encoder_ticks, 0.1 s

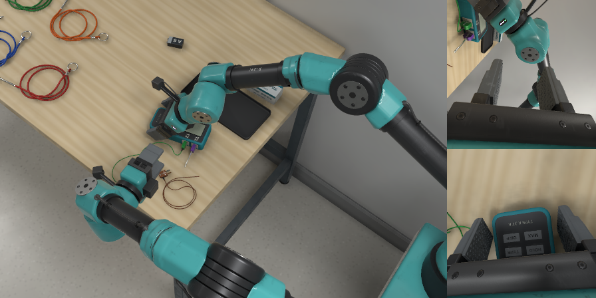R joints -6 63 62 151 -19 8, 870 -30 28, 63 18 -76, 27 -96 -1, 90. L joints 5 55 61 69 77 -24, 764 120 146, 11 -99 -8, 4 -8 100, 50. Camera 278 622 1400, 26 -43 -87, -81 -58 5
1976,2764,2753,3764,1834,2142,90,2102,2676,2746,2828,2927,1774,50

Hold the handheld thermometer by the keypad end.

1970,2743,2761,3772,1821,2137,94,2102,2676,2746,2828,2927,1774,50
